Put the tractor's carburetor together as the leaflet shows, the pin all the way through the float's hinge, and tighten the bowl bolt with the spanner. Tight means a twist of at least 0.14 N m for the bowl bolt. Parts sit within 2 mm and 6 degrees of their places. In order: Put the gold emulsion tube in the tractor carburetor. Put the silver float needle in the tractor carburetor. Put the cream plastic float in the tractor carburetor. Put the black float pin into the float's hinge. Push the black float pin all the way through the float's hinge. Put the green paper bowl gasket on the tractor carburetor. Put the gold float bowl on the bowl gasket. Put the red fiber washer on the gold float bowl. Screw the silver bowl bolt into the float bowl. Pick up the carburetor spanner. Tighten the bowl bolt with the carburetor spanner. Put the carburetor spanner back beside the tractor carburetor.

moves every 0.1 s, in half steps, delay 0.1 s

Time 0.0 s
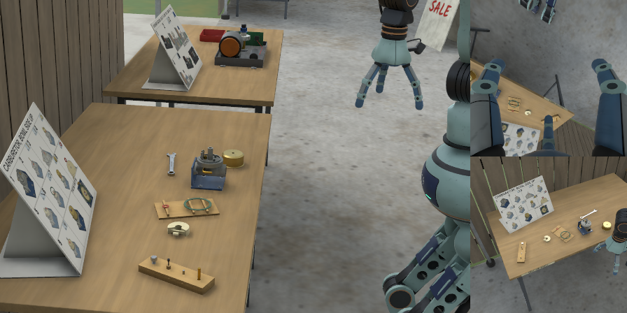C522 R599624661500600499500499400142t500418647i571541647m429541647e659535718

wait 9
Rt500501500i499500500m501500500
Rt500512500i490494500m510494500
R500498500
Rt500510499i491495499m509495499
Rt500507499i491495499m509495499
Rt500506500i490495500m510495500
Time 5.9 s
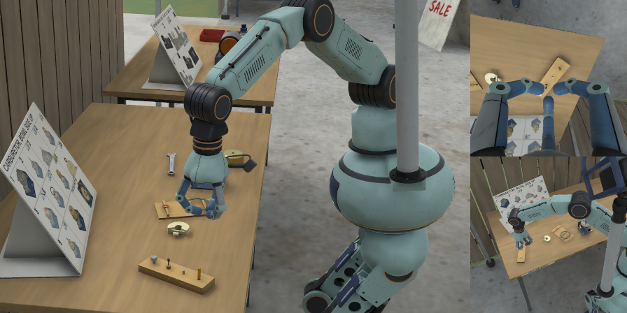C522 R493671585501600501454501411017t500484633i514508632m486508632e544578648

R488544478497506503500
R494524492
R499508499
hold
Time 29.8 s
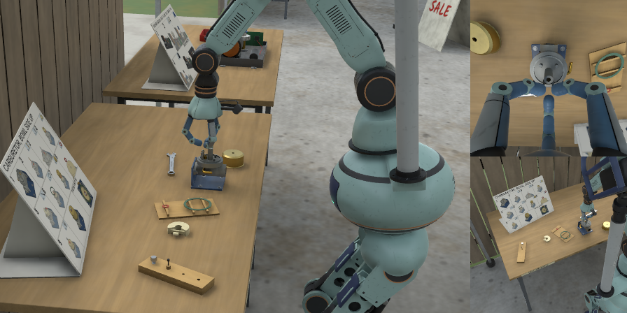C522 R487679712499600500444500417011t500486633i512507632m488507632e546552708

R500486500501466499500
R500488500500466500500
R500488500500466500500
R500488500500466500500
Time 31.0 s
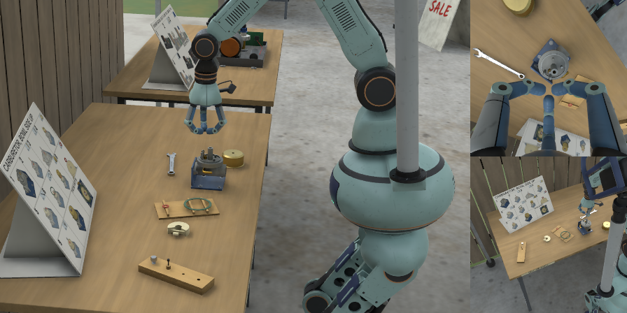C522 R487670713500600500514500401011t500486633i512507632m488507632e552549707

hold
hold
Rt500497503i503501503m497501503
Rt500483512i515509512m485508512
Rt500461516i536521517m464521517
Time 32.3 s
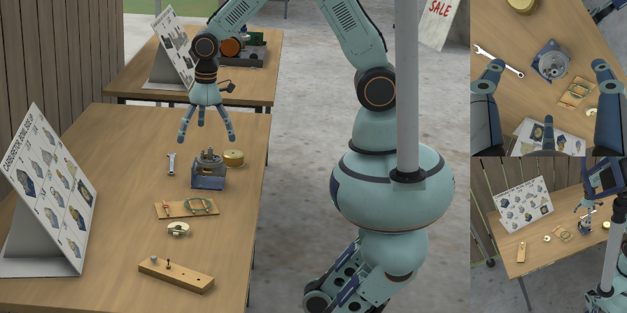C522 R487670712500600500516500401142t500418646i570540647m430541647e552549707

R488496431500496500500i492495499m509495499
R483506410500490500500t500506500i491495500m510495500
R480516399500484500500t500504500i490494500m511494500
R481522397499476501500t500504500i490495500m511494500
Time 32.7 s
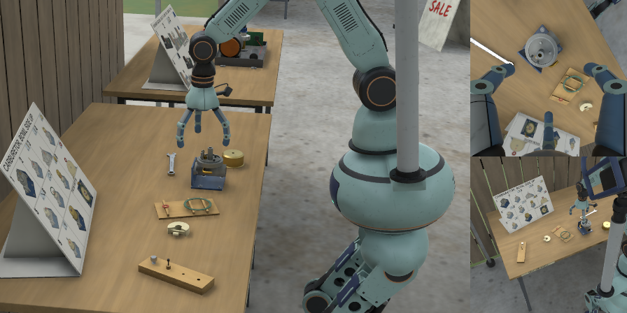C522 R485670699500600500520500402119t500434647i559534647m442534646e550549702

R482524399499470501500t500505500i490495500m510494500
R481526397499468501500t500507500i490494500m510494500
R480528396499470501500t500508500i490494500m510494500
R481528397499470501500t500509500i496498500m504497500
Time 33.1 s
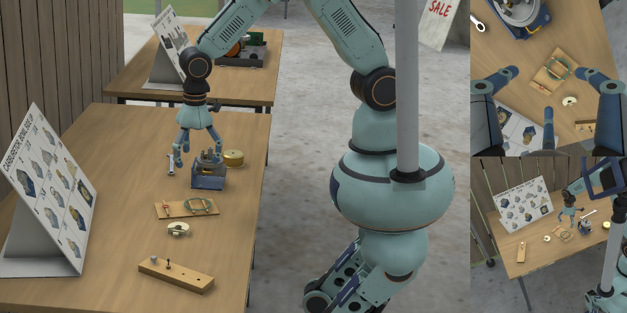C522 R481675676500600500540501408094t500440647i546527647m455526647e544554693

R481530400500470500500t500509500i496498500m504498500
R483534402499470499500t500508500i497498500
R483542407497470500500t500499500i498499500m502499500
R484552414499472501500t500507499i487492498m512493498
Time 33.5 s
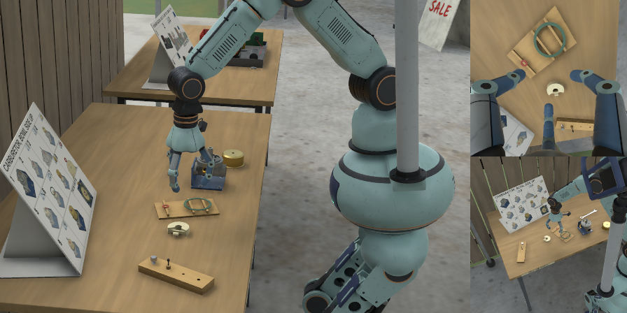C522 R477682653500600501560500420078t500451647i540523647m461523647e537563681

R488556437499476501500t500504500i499499500m500499500
R493554463499482501500t500510499i491495498m508495498
R497538486499490501500t500501500i505503500m495503501
R500518497t500499500
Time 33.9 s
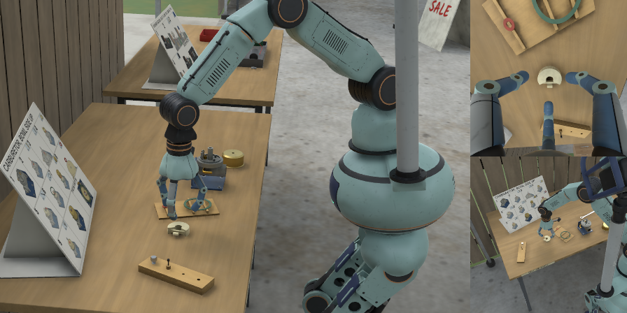C522 R475693639500600500573500432065t500457646i534519646m466519646e532573672

Ri506503501
R500500500500500500500
hold
hold
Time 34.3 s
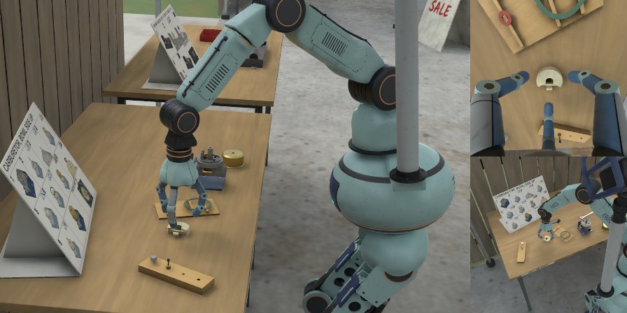C522 R475696639500600500574500433071t500457646i538522646m463522647e531575671

hold
R500518497500502500500
R503538494500504500500
R503540494
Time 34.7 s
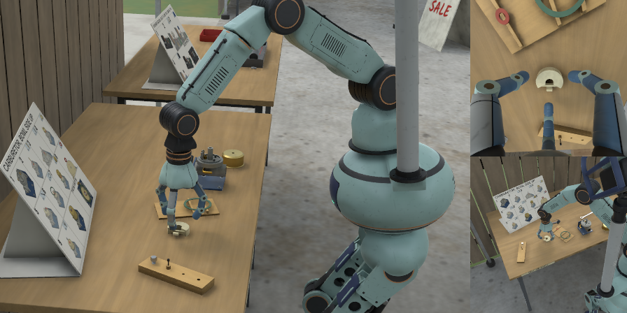C522 R475699638500600500574500432072t500456646i538522647m462522647e530576671

R500532497
R500518500
hold
hold
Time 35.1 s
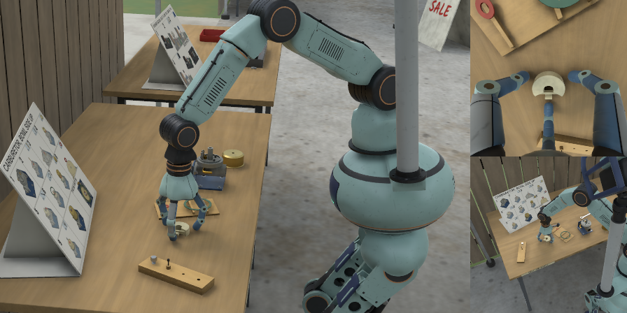C522 R475704638500600500573500432072t500456646i538522647m462522647e528580669

Rt500506500i495497500m505497500
Rt500512500i489494500m510494500
Rt500512500m511494500
Rm507496500
Rt500503499i495497498m505497498
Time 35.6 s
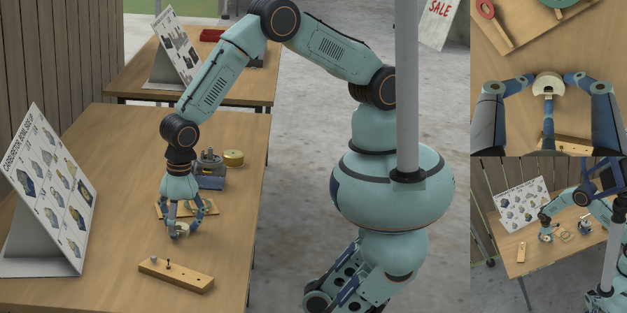C522 R475704638500600500573500432052t500467647i530517647m470517647e528580669

Rt500506498i491495497m509495497
Rm508495497
Ri493496498
hold
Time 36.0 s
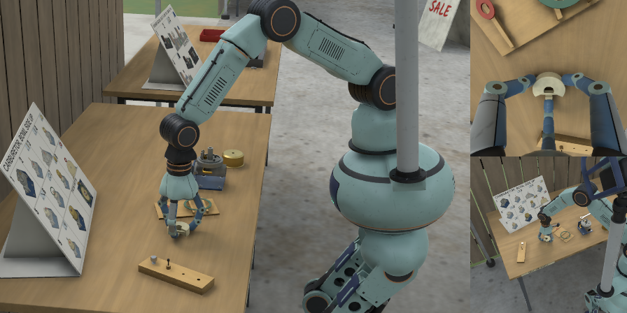C522 R475704638500600500573500432049t500468646i528516646m472516646e528580669

hold
R500480500500504500500
R500458503500510500500
R502442510500520500500
R502434518500530500500
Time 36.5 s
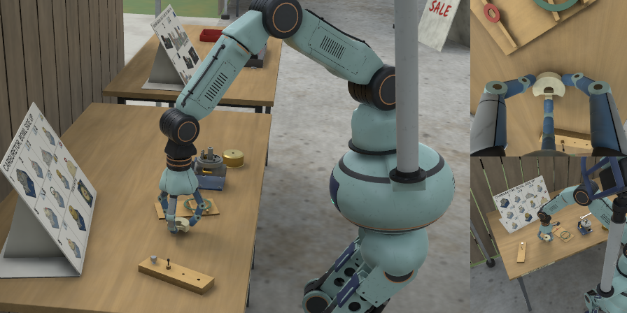C522 R475700638500600500571501429049t500468646i528516646m472516646e530577670

R502436532500534500500
R504442548500534500500
R506454561500534497500
R506464566500536497500
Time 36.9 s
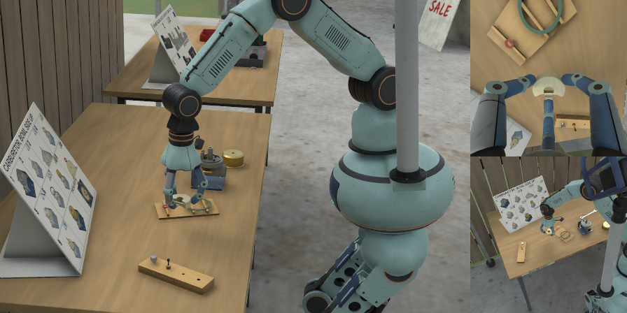C522 R476686645499600500552500414049t500468646i528516646m472516646e535567676

R507474572500536500500
R508480573500536500500
R509480572501536499500
R508480573501534499500
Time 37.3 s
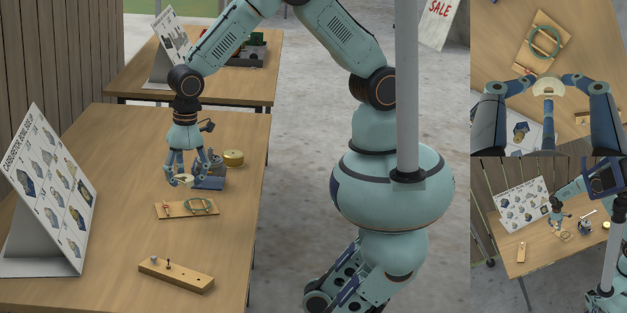C522 R477680660500600499526499404049t500468646i528516646m472516646e539560685

R508482573503534500500
R510482575503536500500
R511482573500534500500
R511480573500534500500
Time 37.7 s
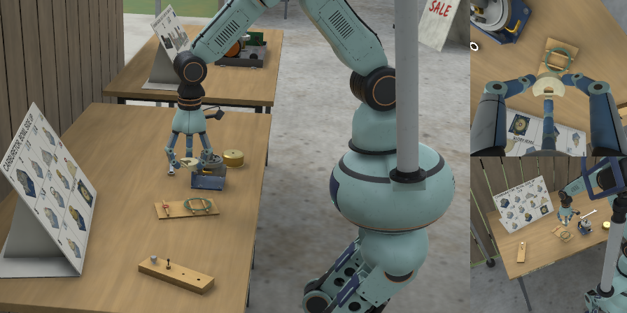C522 R479675677500600500499500400049t500468646i528516646m472516646e543555693

R511480573501536499500
R511482573501536499500
R512484575500536500500
R511488573500534500500
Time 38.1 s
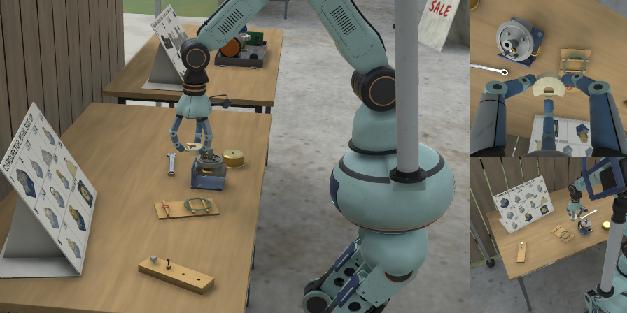C522 R481671693500600500472500404049t500468646i528516646m472516646e547552700

R509494572501534499500
R509502566501532499500
R507514548503524500500
R505522530503518500500
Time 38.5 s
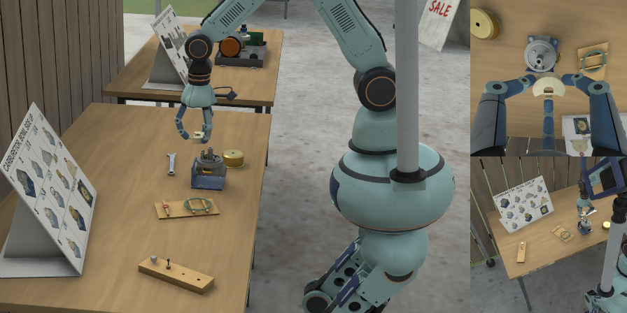C522 R483670709500600500449500414049t500468646i528516646m472516646e549550706

R502516513
hold
hold
hold
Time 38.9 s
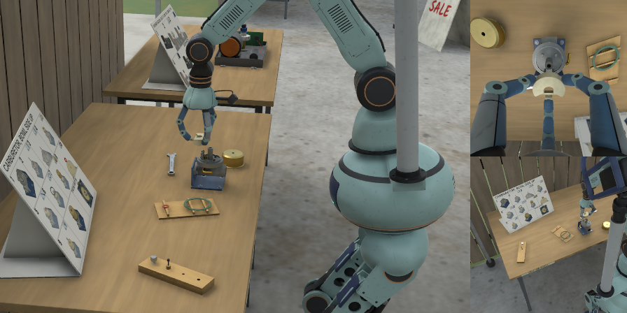C522 R484673713500600501442501419049t500468646i528516646m472516646e548551707

R516500498500500503500
R530504495502500504500
R535504495502500504500
R532506495502500504500
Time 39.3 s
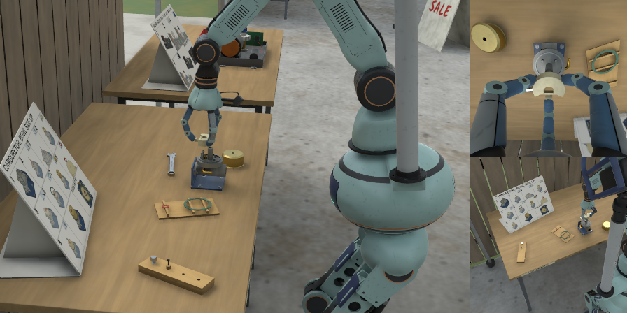C522 R488673712498600501442500419049t500468646i528516646m472516646e550550707

R521510498
R508512500
R500510500
R500504500
